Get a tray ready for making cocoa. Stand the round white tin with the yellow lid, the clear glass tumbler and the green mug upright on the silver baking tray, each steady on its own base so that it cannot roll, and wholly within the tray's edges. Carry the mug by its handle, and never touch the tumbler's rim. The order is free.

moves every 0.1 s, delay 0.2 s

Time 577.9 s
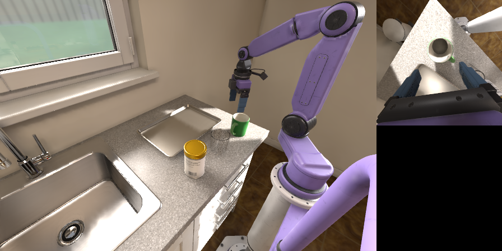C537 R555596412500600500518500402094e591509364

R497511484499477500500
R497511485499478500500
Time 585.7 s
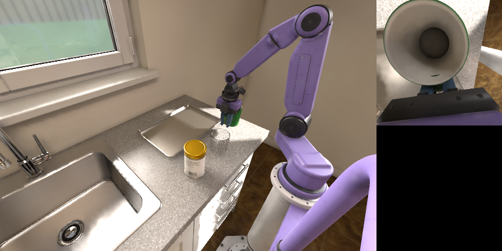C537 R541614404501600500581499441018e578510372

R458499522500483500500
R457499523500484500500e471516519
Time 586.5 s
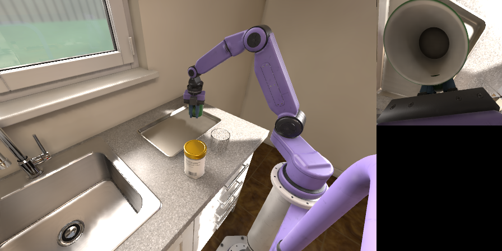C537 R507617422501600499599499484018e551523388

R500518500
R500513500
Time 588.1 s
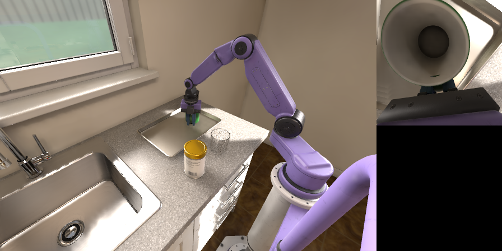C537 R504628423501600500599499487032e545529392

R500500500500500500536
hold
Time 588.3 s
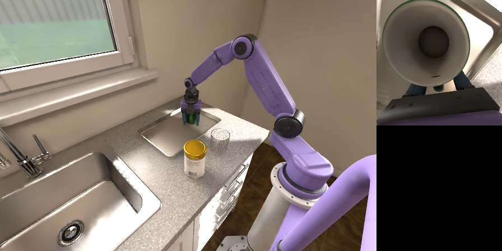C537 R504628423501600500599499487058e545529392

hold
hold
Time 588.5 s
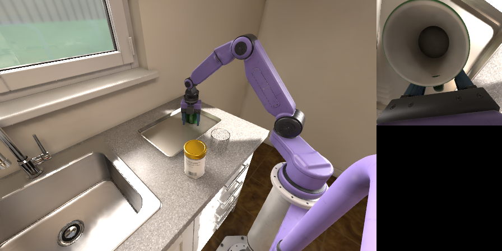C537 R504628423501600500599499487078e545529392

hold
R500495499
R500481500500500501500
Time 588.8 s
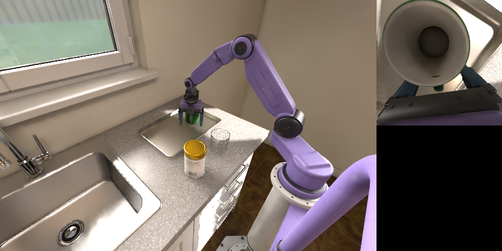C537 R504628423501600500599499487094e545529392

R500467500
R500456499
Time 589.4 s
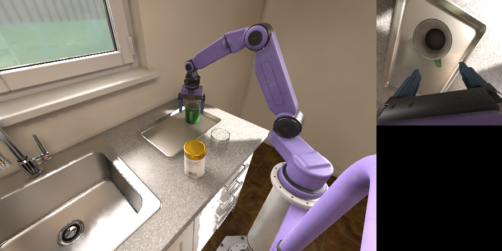C537 R504607421500600504599501487094e552521385

R501465466517499497500
R501472461517499498500
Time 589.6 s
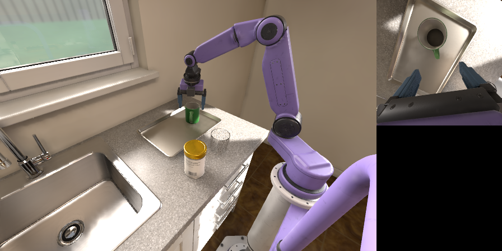C537 R504597415501599516599501488094e557516377

R501479457517498498500
R501485454517498498500
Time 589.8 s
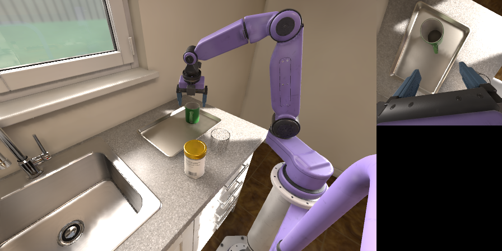C537 R505590407503596529599500489094e561512369

R501490451516499498500
R501495451515500498500
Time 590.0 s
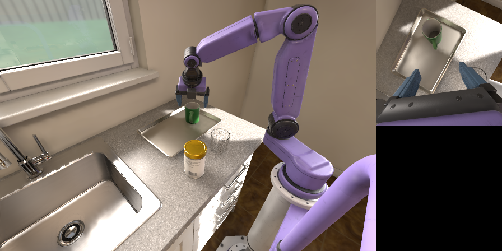C537 R505585397503591542600500491094e564510363

R501499451515499499500
R501504451515499499500
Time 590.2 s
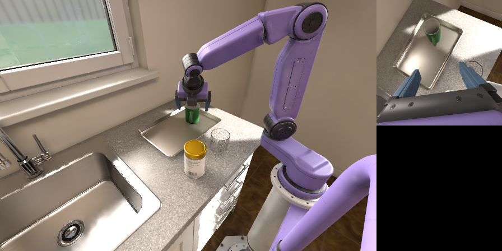C537 R505583387504585553600500492094e565509358

R500509451514500498500
R500515453514500498500
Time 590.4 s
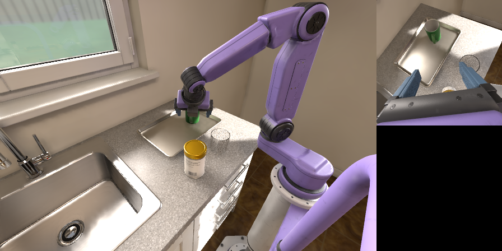C537 R505583376504578563600501493094e563509355

R501520455514499498500
R501524456514499499500
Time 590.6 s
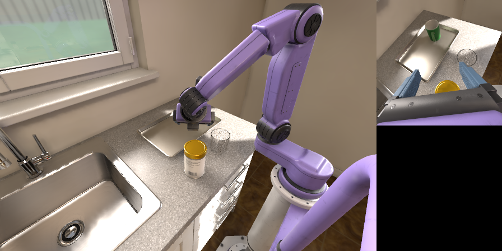C537 R505586365504570571600501493094e557509349

R501527458514499499500e463520452
R501529461513499499500
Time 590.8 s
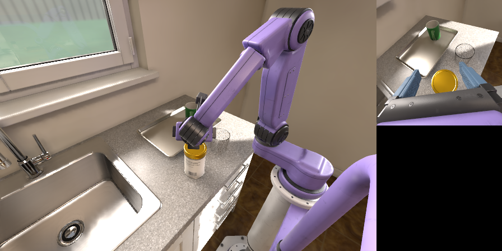C537 R505590355504561579600500495094e549511341

R500530465511500499500
R500526472509500499500
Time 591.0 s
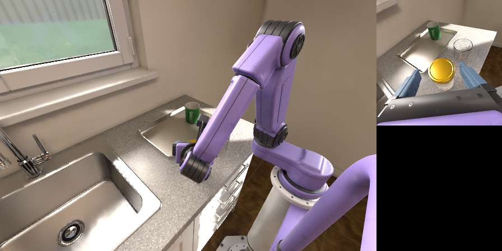C537 R505596346504552585600500496094e540515330

R500518482506500500500
R500509492
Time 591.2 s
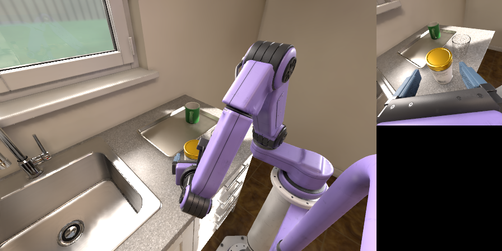C537 R505603338504544590600500496094e533522319

hold
R500500500
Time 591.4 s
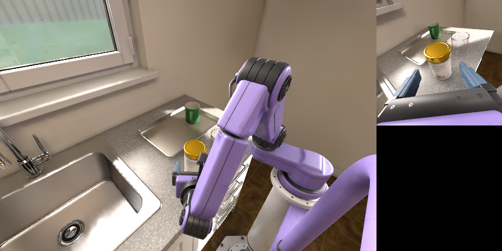C537 R505606335503540591600501496094e529526311

hold
R500502505
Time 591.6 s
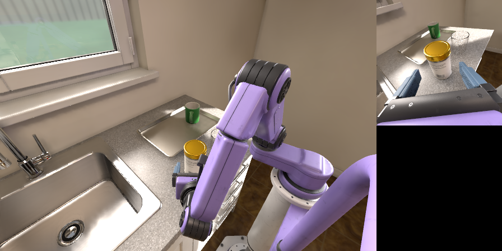C537 R505606335503541591600501496094e529527311

R501507516500499499500
R501511527
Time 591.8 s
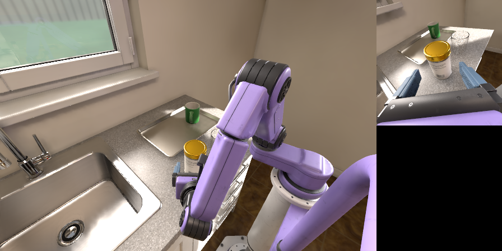C537 R505606335503541591600501496094e529527311

R501514534
R501515534
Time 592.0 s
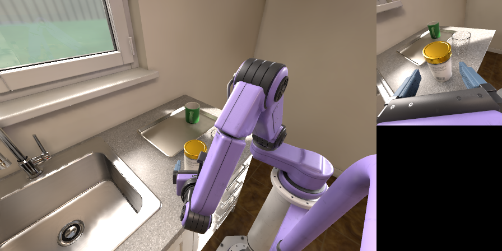C537 R506608340503541591600500497094e529527312

R501513529
R501509521
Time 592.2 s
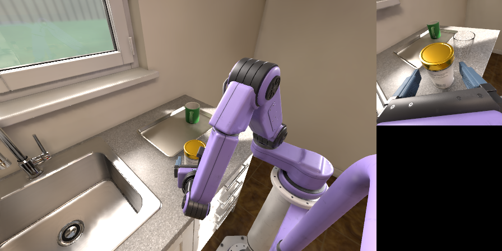C537 R506612348503541591600500497094e527528315

R501506514
R500504508
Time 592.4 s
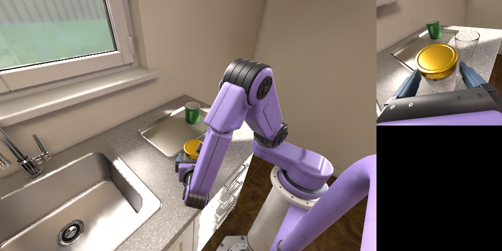C537 R506614354503541591600500497094e525529318

hold
R500500501
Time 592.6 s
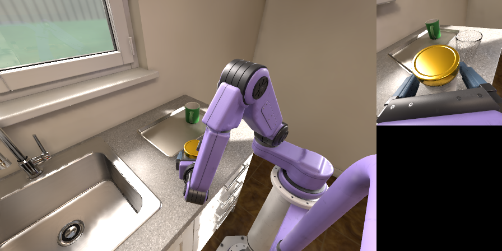C537 R506615356503541591600500497094e525529320

hold
hold
R500500500500500500476
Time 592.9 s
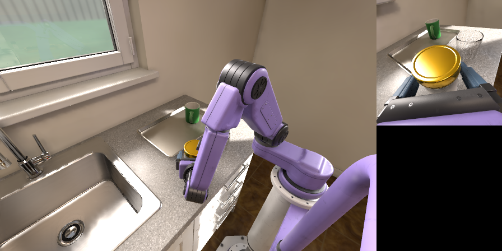C537 R506616357503541591600500497094e524529320

hold
hold
hold
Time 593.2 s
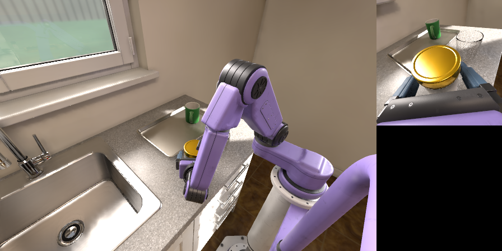C537 R506616357503541591600500497094e524529320

hold
hold
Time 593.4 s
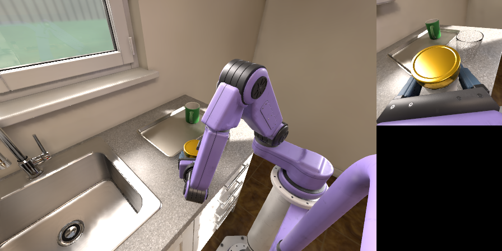C537 R506616357503541591600500497079e524529320

R500496500
R500485500
R500474500
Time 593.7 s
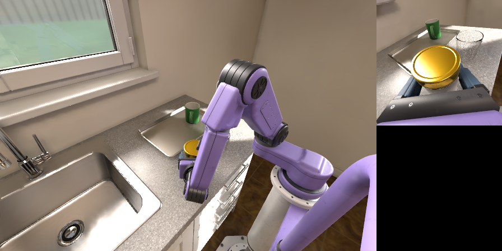C537 R506616357503541591600500497079e524529320

R500467500
R500470500
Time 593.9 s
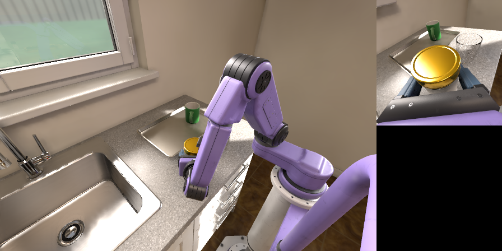C537 R506611357503541591600500497079e526527321

R500484500
hold
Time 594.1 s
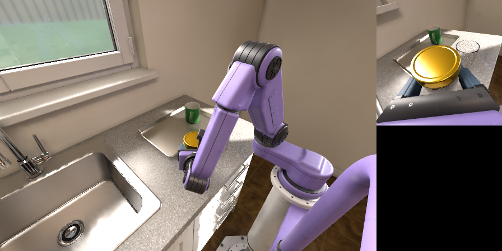C537 R506604357503542591600500497079e530523325

hold
R494498512
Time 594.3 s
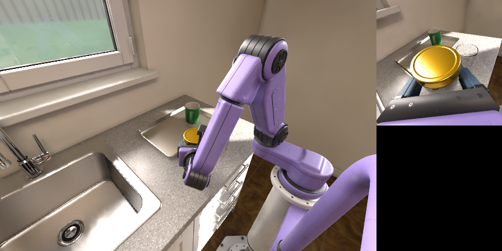C537 R506602357503541591600500497079e533521326

R487496526
R482496537500500501500
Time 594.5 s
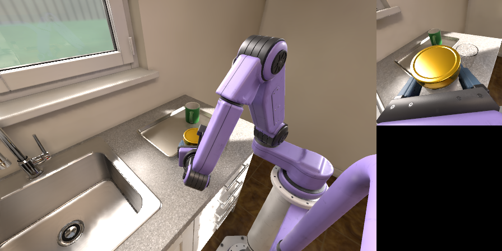C537 R506602357503541591600500497079e533521326

R479496542
R478497545
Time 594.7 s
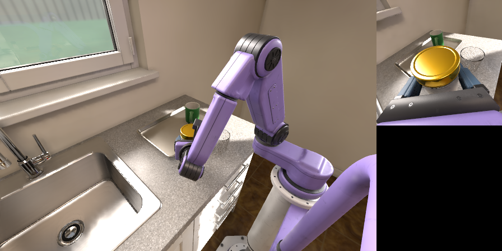C537 R503601365503541591600500497079e532520330

R478498545
R478498545
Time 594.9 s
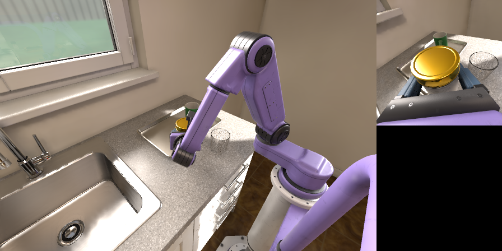C537 R498600374503541591600500497079e531520336

R478499544
R478499544
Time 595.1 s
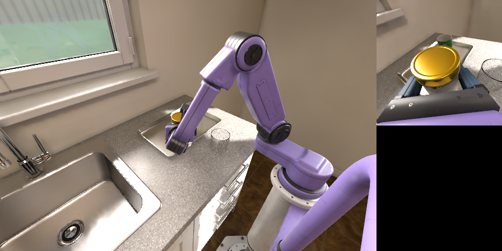C537 R493600384503541591600500496079e529521342

R478499545
R477500545
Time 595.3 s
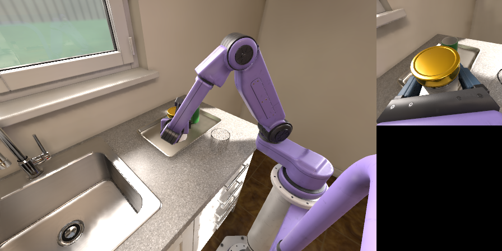C537 R488600394503541591600500496079e528522347

R477501544
R480505540
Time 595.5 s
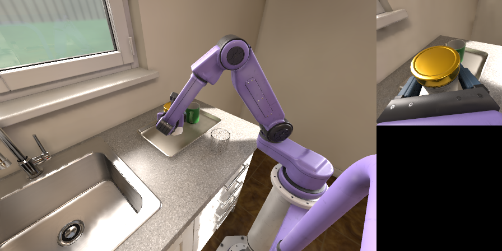C537 R483600404503541591600500496079e526524353

R483511534
R489520520
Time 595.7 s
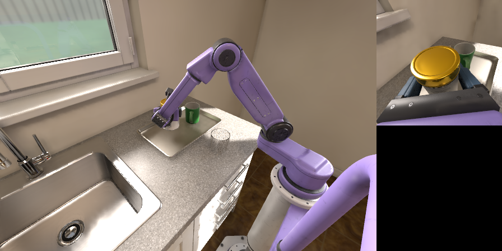C537 R479601414503541591600500496079e523527358

R496526506e488519506
R499523499
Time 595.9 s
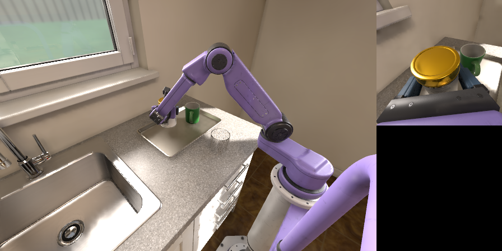C537 R476604421503541591600500496079e520530362

R499518499
R499512499
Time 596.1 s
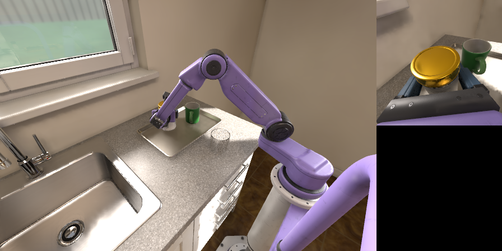C537 R475610421503541591600500497079e517534364

R500506499
R500503500
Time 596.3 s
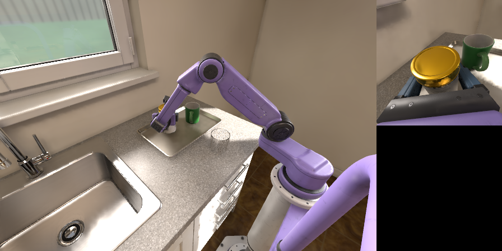C537 R475614421503541591600500497079e516537364

R500502500
hold
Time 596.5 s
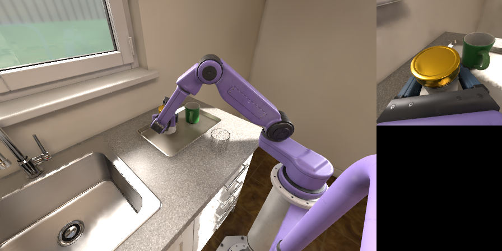C537 R475614421503541591600500497079e515538364

hold
R500501500500500500515
